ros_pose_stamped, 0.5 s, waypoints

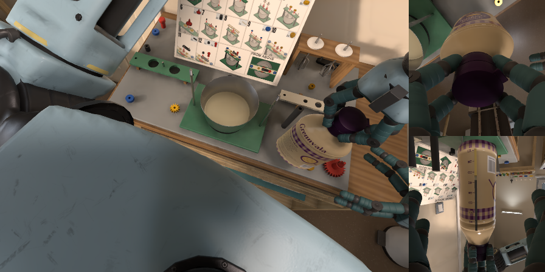R 349 -204 1058, 15 93 -34, -99 16 0, 112, tips 18 -66 131, 19 66 131, -19 66 131, -19 -66 131. L 363 -92 1160, -9 3 -100, -34 -94 0, 28, tips 18 22 130, 19 -22 130, -19 -17 130, -19 17 130. Base. Head 35 69. Camera 100 29 1478, 29 21 -93, 57 -82 0
right_pose: {position: {x: 0.3487, y: -0.2044, z: 1.0577}, orientation: {x: -0.532, y: 0.623, z: 0.373, w: 0.437}}
right_gripper: {position: 0.1117}
right_thumb: {thumb_x: 0.0185, thumb_y: -0.0664, thumb_z: 0.1313}
right_index: {index_x: 0.0186, index_y: 0.0664, index_z: 0.1314}
right_middle: {middle_x: -0.0186, middle_y: 0.0657, middle_z: 0.1309}
right_ring: {ring_x: -0.0186, ring_y: -0.0661, ring_z: 0.1312}
left_pose: {position: {x: 0.3628, y: -0.0915, z: 1.1604}, orientation: {x: -0.984, y: 0.170, z: 0.045, w: 0.009}}
left_gripper: {position: 0.0280}
left_thumb: {thumb_x: 0.0182, thumb_y: 0.0223, thumb_z: 0.1299}
left_index: {index_x: 0.0186, index_y: -0.0220, index_z: 0.1297}
left_middle: {middle_x: -0.0186, middle_y: -0.0170, middle_z: 0.1299}
left_ring: {ring_x: -0.0186, ring_y: 0.0170, ring_z: 0.1299}
base: {forward: 0.0000, left: 0.0000, turn_left: 0.000}
head: {pan: 0.612, tilt: 1.200}

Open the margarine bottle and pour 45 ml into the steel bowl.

right_pose: {position: {x: 0.3470, y: -0.2039, z: 1.0585}, orientation: {x: -0.532, y: 0.622, z: 0.372, w: 0.437}}
right_index: {index_x: 0.0186, index_y: 0.0655, index_z: 0.1318}
right_middle: {middle_x: -0.0186, middle_y: 0.0661, middle_z: 0.1317}
right_ring: {ring_x: -0.0186, ring_y: -0.0652, ring_z: 0.1315}
left_pose: {position: {x: 0.3610, y: -0.0912, z: 1.1624}, orientation: {x: -0.984, y: 0.170, z: 0.044, w: 0.009}}
left_gripper: {position: 0.0127}
left_thumb: {thumb_x: 0.0172, thumb_y: 0.0014, thumb_z: 0.1211}
left_index: {index_x: 0.0216, index_y: 0.0091, index_z: 0.1137}
left_middle: {middle_x: -0.0156, middle_y: 0.0020, middle_z: 0.1219}
left_ring: {ring_x: -0.0156, ring_y: -0.0010, ring_z: 0.1219}
base: {forward: 0.0001, left: -0.0001, turn_left: 0.000}
head: {pan: 0.611, tilt: 1.200}
